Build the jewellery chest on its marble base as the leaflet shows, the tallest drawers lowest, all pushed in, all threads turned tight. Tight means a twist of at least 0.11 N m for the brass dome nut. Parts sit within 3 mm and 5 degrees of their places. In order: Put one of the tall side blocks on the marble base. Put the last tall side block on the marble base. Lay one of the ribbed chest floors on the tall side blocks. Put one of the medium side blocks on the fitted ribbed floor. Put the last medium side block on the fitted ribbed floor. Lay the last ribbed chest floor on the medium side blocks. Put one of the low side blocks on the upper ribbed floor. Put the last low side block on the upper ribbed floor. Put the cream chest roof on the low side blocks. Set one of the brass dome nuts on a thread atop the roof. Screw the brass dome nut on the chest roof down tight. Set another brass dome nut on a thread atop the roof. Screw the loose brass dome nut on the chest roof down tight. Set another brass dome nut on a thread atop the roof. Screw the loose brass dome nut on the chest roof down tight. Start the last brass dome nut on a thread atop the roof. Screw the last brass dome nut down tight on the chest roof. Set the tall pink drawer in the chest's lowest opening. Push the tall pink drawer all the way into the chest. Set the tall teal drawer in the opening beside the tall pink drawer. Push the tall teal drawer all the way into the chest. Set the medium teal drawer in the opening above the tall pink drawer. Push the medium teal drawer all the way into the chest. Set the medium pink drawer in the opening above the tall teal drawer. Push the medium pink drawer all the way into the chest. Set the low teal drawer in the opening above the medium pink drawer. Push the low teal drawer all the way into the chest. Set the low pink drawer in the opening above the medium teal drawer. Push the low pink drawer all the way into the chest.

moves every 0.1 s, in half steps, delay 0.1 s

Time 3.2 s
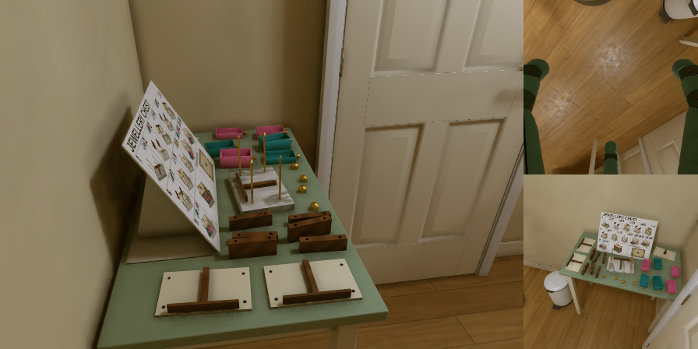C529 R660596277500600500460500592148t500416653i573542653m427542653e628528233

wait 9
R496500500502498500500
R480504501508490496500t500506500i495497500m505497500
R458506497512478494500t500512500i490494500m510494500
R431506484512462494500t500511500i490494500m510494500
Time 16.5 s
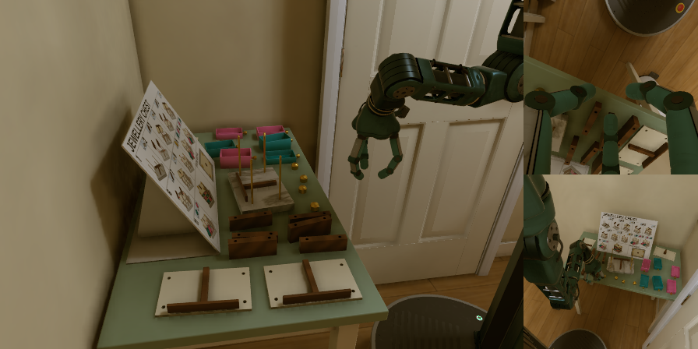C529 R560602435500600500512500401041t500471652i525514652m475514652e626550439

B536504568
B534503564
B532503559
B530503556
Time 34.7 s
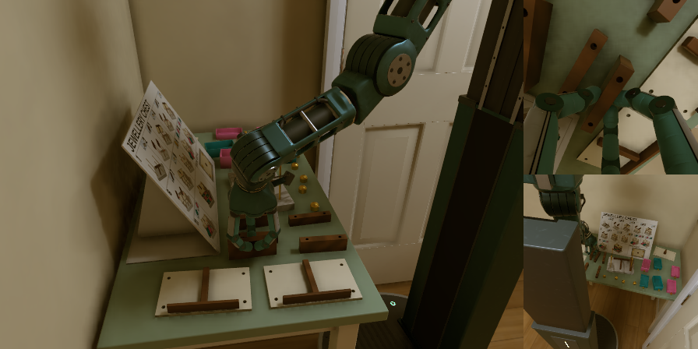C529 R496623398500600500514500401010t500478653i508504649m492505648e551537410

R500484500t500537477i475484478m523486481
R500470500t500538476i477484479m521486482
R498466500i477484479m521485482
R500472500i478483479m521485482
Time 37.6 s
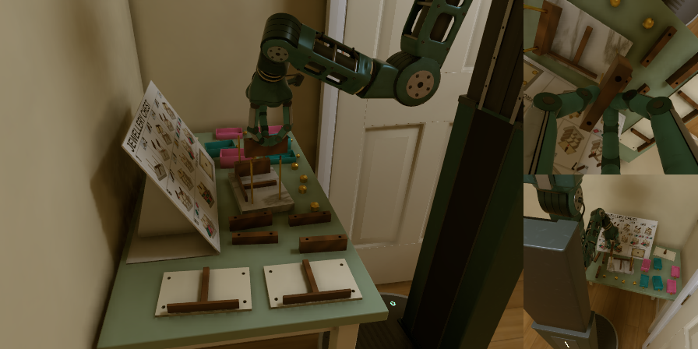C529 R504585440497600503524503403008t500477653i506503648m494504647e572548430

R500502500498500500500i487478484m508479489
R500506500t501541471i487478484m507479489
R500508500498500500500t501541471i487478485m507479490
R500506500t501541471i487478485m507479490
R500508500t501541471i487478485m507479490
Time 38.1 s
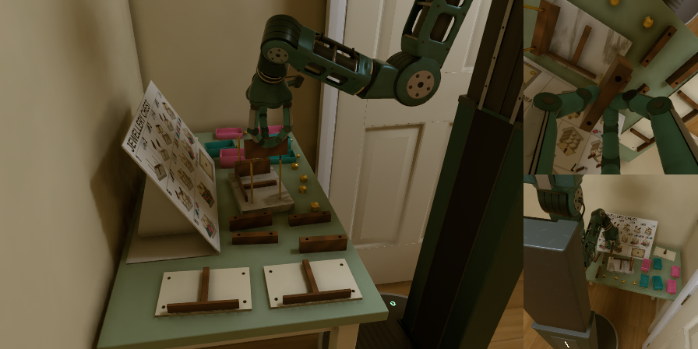C529 R504586440498600501524502403008t500477653i506503648m494504647e572549430

R500510500t501541471i487478485m507479490
R500510500t501541471i487478485m507479490
R500510500t501541471i487478485m507479490
R500510500t501541471i487478485m507479490
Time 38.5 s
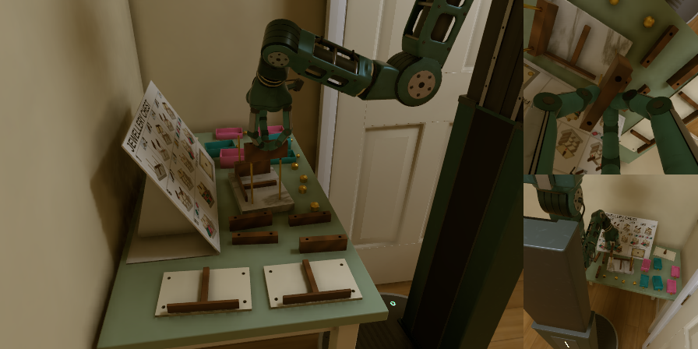C529 R504588440497600501524502403008t500477653i506503648m494504647e573549430

R500510500t501541471i487478485m507479490
R500508500t501541471i487478485m507479490
R500510500t501541471i487478485m507479490
R500510500t501541471i487478485m507479490
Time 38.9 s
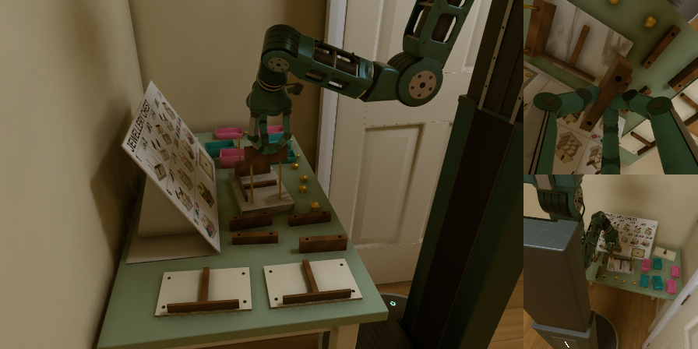C529 R504590440498600501524502403008t500477653i506503648m494504647e573549430

R500510500t501541471i487478485m507479490
Rt501541471i487478485m507479490
Rt501541471i487478485m507479490
Rt501541471i487478485m507479490
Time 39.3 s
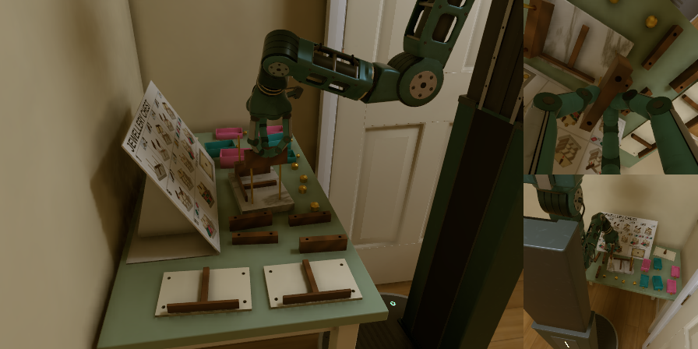C529 R504592440498600501524502403008t500477653i506503648m494504647e574549430

Rt501541471i487478485m507479490
R500502500t501541471i487478485m507479490
R500520500498500500500t501541471i487478485m507479490
R500540500t501541471i487478485m507479490
R500554500t501541471i487478485m507479490
R500560500t501541471i487478485m507479490
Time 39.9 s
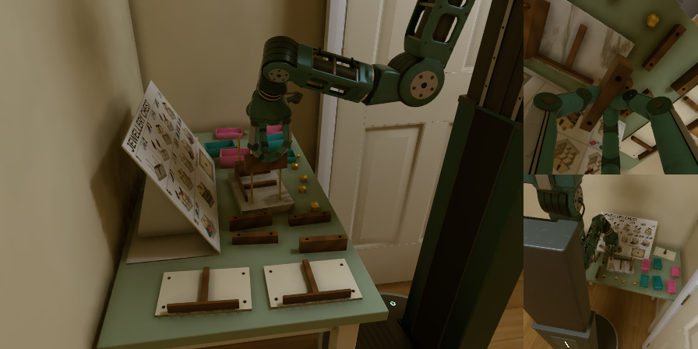C529 R504596440498600500524501403008t500477653i506503648m494504647e574549431

R500560500t501541471i487478485m507479490
R502558500t501541471i487478485m507479490
R500554500t501541471i487478485m507479490
R500546500t501541471i487478485m507479490
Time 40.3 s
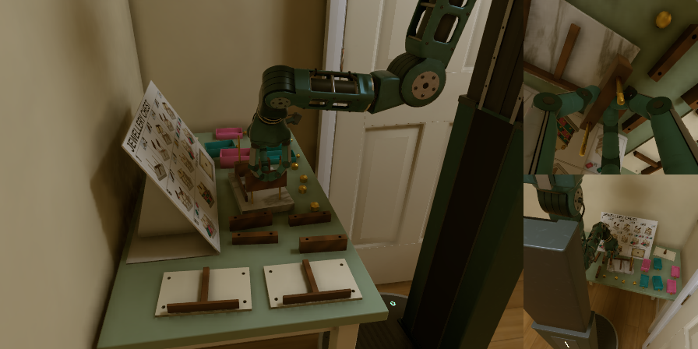C529 R504609440498600500524501403008t500477653i506503648m494504647e575549431

R500532500t501541471i487478485m507479490
R500522500t501533480i487485488m508486492
R500512500t500512495i496494497m502495498
Rt500499500i501500500m499500500
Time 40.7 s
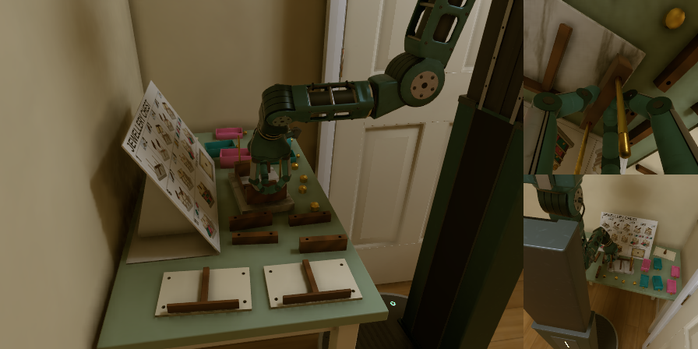C529 R504617440498600500524501403008t500477653i506503648m494504647e574549431

Rt500499500i501501500m499501500
Rt500499500i502501500m498501500
Rt500499499i502501500m498501500
Rt500497499i503502500m497502500
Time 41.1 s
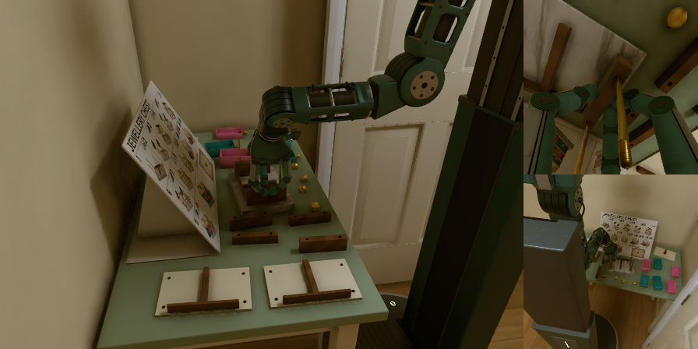C529 R504618440497600500524501403013t500474653i508505648m492505648e574549431

Ri503502500m497502500
hold
Rt500501500i508504502m493504502
Rt500503500i509505503m492505503
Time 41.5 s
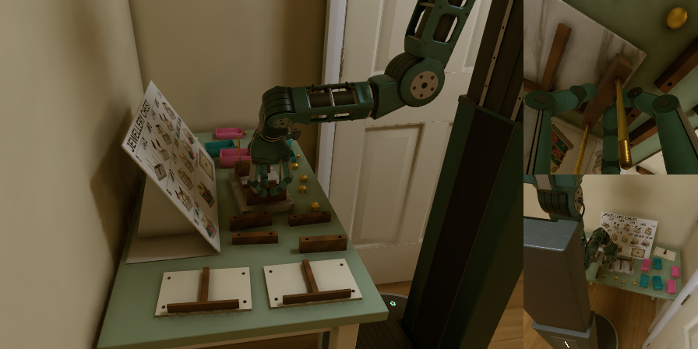C529 R504618440497600500524501403020t500471652i511506648m489507648e574549431

Rt500504500i508505503m492505504
Ri505503502
hold
hold
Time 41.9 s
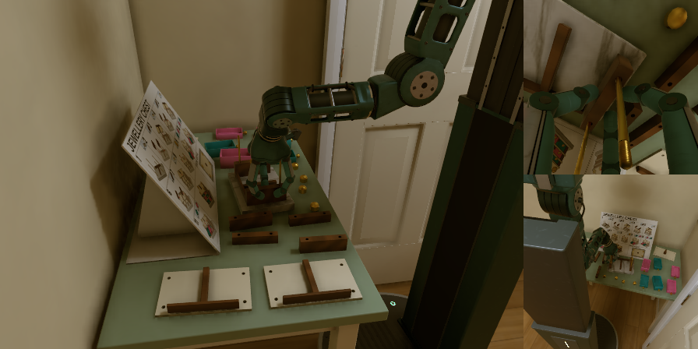C529 R504618440498600500524501403031t500475652i520511652m480511652e574549431

R500476500
R500448500
R500424500
R500408498t500499500i501501500m499501500
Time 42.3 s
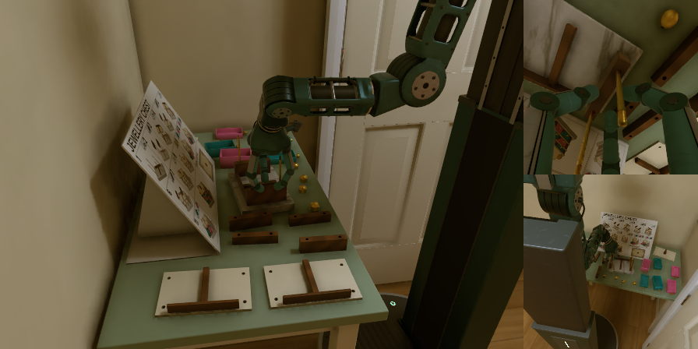C529 R504611440497600500524501403031t500475652i520512652m480512652e575549431

R498398494498498498500i501501501
R499404484498492498500
R499448456500472498500
R502494428500454498500
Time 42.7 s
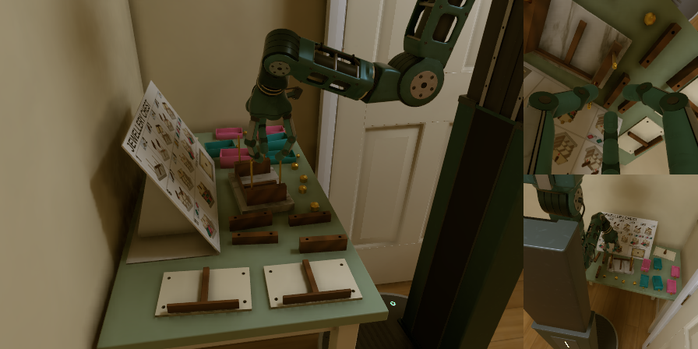C529 R504591438497600499529500404033t500474652i522513653m479512652e574549430

R505522416500444498500
R509530418500444500500
R513532420500444500500m499500500
R517530423498444500500
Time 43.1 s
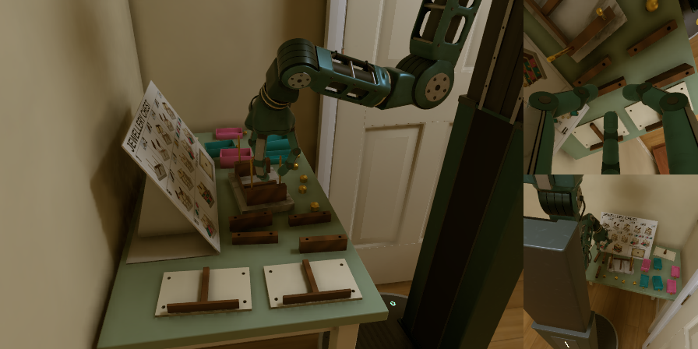C529 R505595421499600500564501423034t500474652i522513653m479512652e578549428

R521528425498444500500
R527530425500442500500
R531530423500442500500
R537530423500444500500
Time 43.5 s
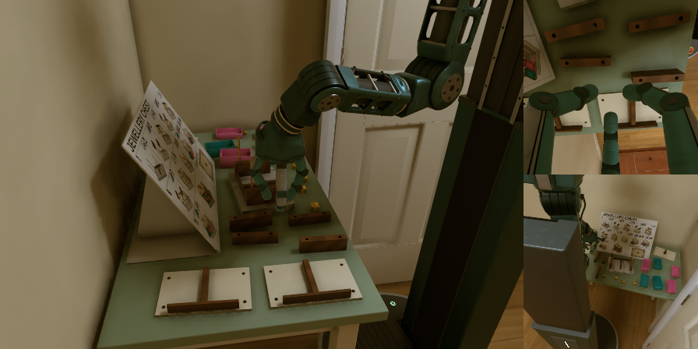C529 R510601404500600500590500457034t500474652i522513653m478513652e583550428

R545532423498446498500
R549536426498446498500
R550544434500452500500
R546548444498460500500
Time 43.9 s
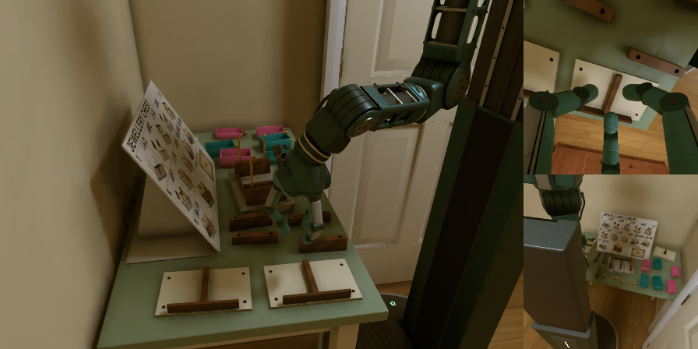C529 R520609388500600501600500496034t500474652i522513653m478513652e587550429

R531544463498474500500
R517534483498488500500
R506520494
hold
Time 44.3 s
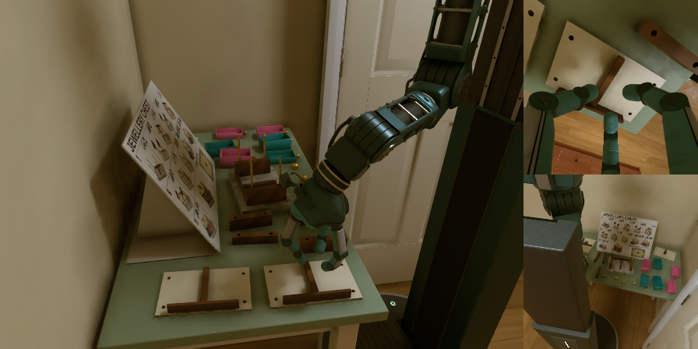C529 R526617381500600500599500512034t500474652i522513653m478513652e588550430

R500500500500500500500
hold
R500504500
R500522500
R498540502
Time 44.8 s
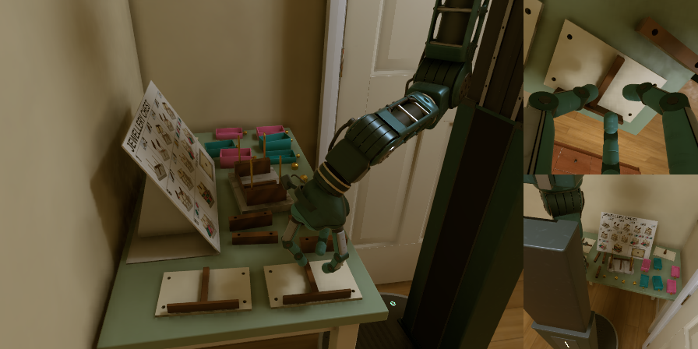C529 R526618381500600500599500512034t500474652i522513653m478513652e588550430

R498546502
R500540500
R500522500
R500508500
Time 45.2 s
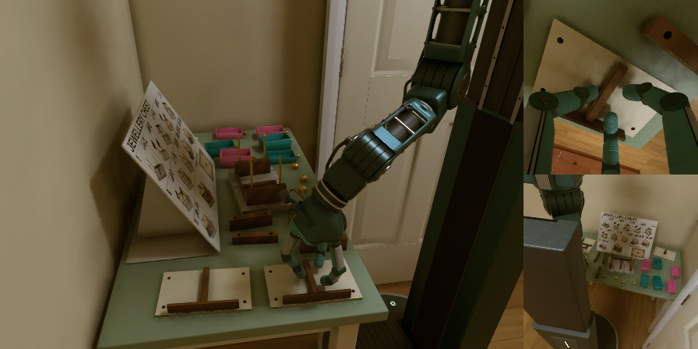C529 R525626381500600500599500512034t500474652i522513653m478513652e587550429

hold
Rt500503500i497498500m502499500
Rt500505500i495497500m504498500
Rt500505500
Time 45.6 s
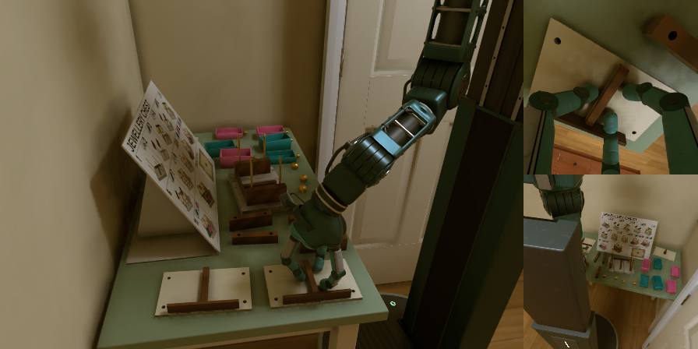C529 R525627381500600500599500512033t500475652i521512653m478513652e587550428

Rt500505500i495497500m504498500
Rt500505500i495497500m504498500
Rt500505500i495497500m504498500
Rt500499500i495497500m504498500
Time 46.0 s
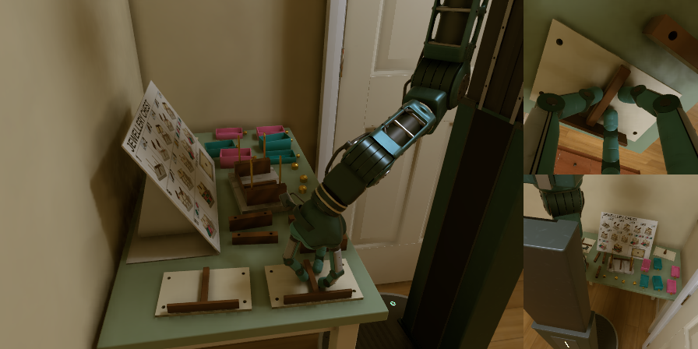C529 R525627381500600500599500512021t500481653i515509653m483510652e587550428

Ri499499499m504498500
Rm504498500
Rm504498500
Rm504497500
